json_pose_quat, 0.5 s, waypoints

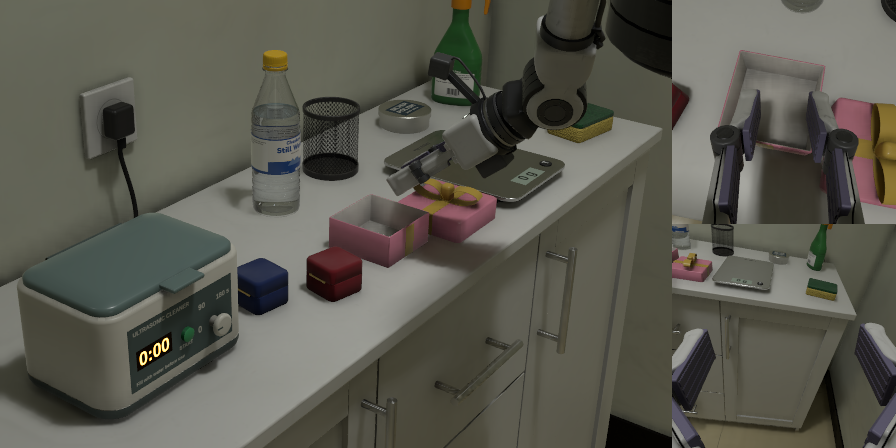R 591 -341 208, 70 72 -7, 71 -67 20, 96. L 686 275 99, 45 63 -63, 81 -58 -1, 34. Camera -539 565 646, 89 -15 -44, -15 -99 2
{"right": {"position": [0.591, -0.341, 0.208], "rotation": [0.202, -0.643, -0.351, -0.650], "gripper": 0.096}, "left": {"position": [0.686, 0.275, 0.099], "rotation": [0.199, -0.804, -0.412, -0.379], "gripper": 0.034}}

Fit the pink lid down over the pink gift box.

{"right": {"position": [0.592, -0.341, 0.208], "rotation": [0.201, -0.642, -0.351, -0.651]}, "left": {"position": [0.743, 0.181, 0.092], "rotation": [0.189, -0.808, -0.420, -0.366], "gripper": 0.038}}
